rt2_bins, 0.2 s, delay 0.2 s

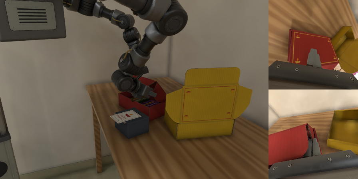R 535 -157 131, 87 -3 -50, -5 -100 -4, 2. L 614 6 195, 7 -39 -92, -2 -92 39, 0. Base. Camera -111 -777 475, 61 72 -34, 76 -65 0

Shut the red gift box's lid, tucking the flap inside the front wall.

0 128 128 128 128 128 128 255 121 125 122 128 128 128 255 128 128 128
